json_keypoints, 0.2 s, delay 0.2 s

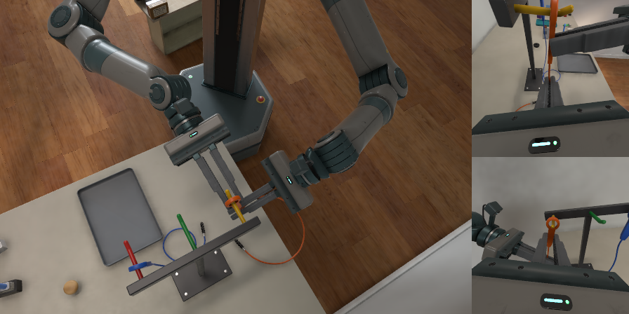R 763 284 264, 59 77 -26, 72 -64 -26, 15. L 757 294 167, 56 -60 -57, -61 -77 21, 3. Camera 969 312 889, -43 -8 -90, -32 94 7
{"right": {"points": [692.5, 192.6, 294.9, 750.6, 295.8, 268.6, 776.0, 273.1, 259.5]}, "left": {"points": [689.7, 366.2, 236.3, 750.1, 285.7, 169.8, 763.8, 303.1, 165.1]}}

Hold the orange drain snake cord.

{"right": {"points": [705.7, 207.4, 289.9, 769.6, 305.5, 261.7, 784.0, 292.6, 256.5]}, "left": {"points": [703.4, 381.1, 230.3, 764.9, 302.0, 163.5, 777.0, 317.5, 159.4]}}
